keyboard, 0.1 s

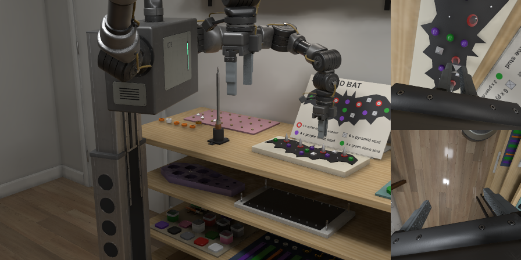R 97 228 1095, 0 100 0, 38 0 92, 110. L 479 577 1796, -1 100 0, 60 1 80, 17. Base. Camera 679, -1 29 96, 100 2 0

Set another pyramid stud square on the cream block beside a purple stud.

L> d11 f1 s19 e2 x17
